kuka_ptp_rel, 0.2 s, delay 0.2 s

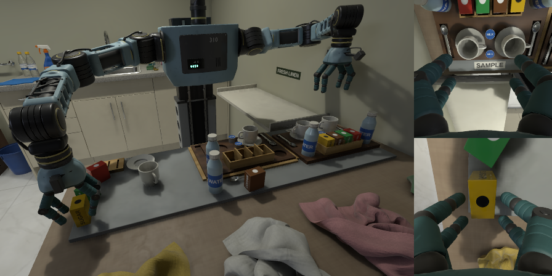R joints 78 56 -87 60 88 -80 -91, 546 -455 61, 0 0 -100, -9 100 0, 44, tips 18 -30 131, 19 30 131, -19 30 131, -19 -30 131. L joints 123 87 -111 114 -84 100 -65, 390 397 223, 0 0 -100, -5 -100 0, 79, tips 19 48 131, 19 -47 132, -19 -48 131, -19 48 131. Torso joints 684. Base. Camera 984 -259 420, -86 25 -45, 30 95 -4

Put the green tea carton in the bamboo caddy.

R: GRIP(27.8)
R: SET_thumb({thumb_x 0.0, thumb_y 7.3, thumb_z 0.1})
R: SET_index({index_x 0.0, index_y -5.0, index_z 0.1})
R: SET_middle({middle_x 0.0, middle_y -4.9, middle_z 0.1})
R: SET_ring({ring_x 0.0, ring_y 5.8, ring_z 0.0})
L: GRIP(79.4)
